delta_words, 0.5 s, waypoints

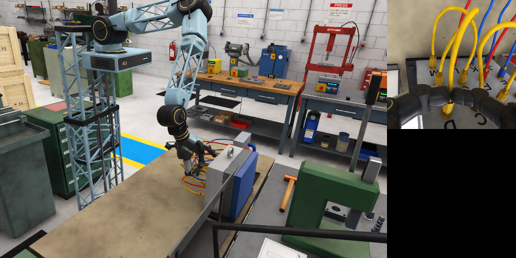R 55 578 911, 43 89 15, 37 -32 87, 0, tips 0 -14 159, 30 101 174, 0 9 161, -30 95 176. Base. Camera 746, 2 40 92, 100 -5 0

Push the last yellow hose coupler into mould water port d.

R right 8 up 2 near 4 tipaway 0 open 1t500510495i500506496m500485491r500500500 B500500500
